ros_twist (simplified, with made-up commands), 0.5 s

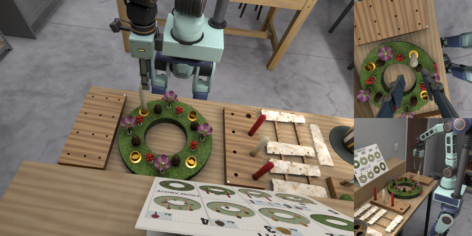R 381 -110 217, 0 0 -100, -100 -4 0, 40. Base. Camera 853 7 716, -56 0 -83, -11 99 7

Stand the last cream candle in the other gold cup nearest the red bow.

twist: {linear: {x: 0.058, y: 0.218, z: 0.011}, angular: {x: -0.01, y: -0.01, z: -0.02}}
gripper: {position: 0.040}
cmd_vel: {linear: {x: 0.000, y: 0.000}, angular: {z: 0.000}}
